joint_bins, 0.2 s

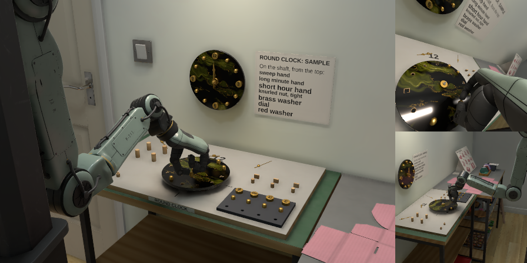R joints 12 0 108 -28 -83 46, 520 -179 918, 0 -1 -100, 48 -88 1, 0, tips 22 42 129, 24 68 131, 8 53 78, -14 50 69. Torso joints 768. Base. Camera -572 -467 1517, 90 22 -38, 23 -97 -2

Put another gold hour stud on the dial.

106 135 120 119 119 147 1 128 128 128 128 128 128 128 128 128 128 128 128 128 128 128 128
